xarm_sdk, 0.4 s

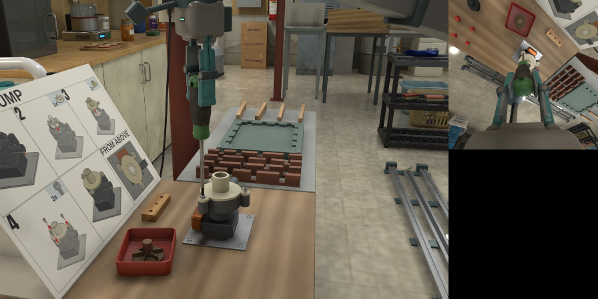R 848 420 263, 0 0 -100, 64 -77 0, 32. Base. Camera 678 1035 407, 20 -92 -35, -98 -21 0
arm.set_servo_cartesian([848.4, 420.4, 262.6, -179.9, 0.0, 39.5])
arm.set_gripper_position(285)
base.move(0.0, 0.0, 0.0)

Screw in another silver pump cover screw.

arm.set_servo_cartesian([848.9, 420.5, 267.3, -180.3, 0.2, 89.5])
arm.set_gripper_position(3)
base.move(0.0, -0.2, 0.0)
